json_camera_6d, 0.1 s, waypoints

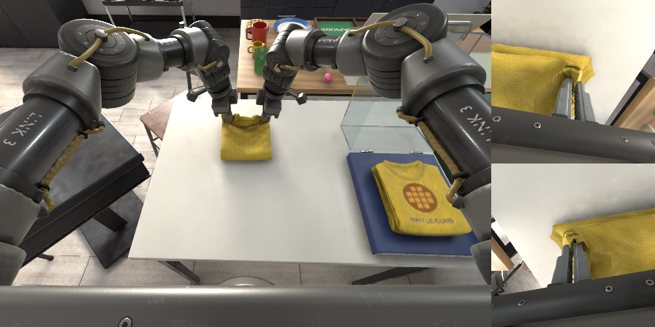R 66 -161 773, -14 38 92, -2 92 -39, 4. L -58 -165 775, 14 39 91, 3 -92 39, 7. Base. Head 0 56. Camera 618, 0 -56 -83
{"right": {"position": [0.066, -0.161, 0.773], "rotation": [0.990, 0.074, 0.117, -0.023, 0.922, -0.385], "gripper": 0.004}, "left": {"position": [-0.058, -0.165, 0.775], "rotation": [-0.989, 0.027, 0.143, 0.031, -0.921, 0.389], "gripper": 0.007}, "base": [0.000, 0.000, 0.000], "head": [-0.002, 0.977]}

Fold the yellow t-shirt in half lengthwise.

{"right": {"position": [0.066, -0.159, 0.781], "rotation": [0.991, 0.077, 0.113, -0.025, 0.914, -0.404], "gripper": 0.000}, "left": {"position": [-0.058, -0.163, 0.783], "rotation": [-0.990, 0.030, 0.141, 0.030, -0.914, 0.406], "gripper": 0.005}, "base": [0.000, 0.000, 0.000], "head": [-0.004, 0.976]}
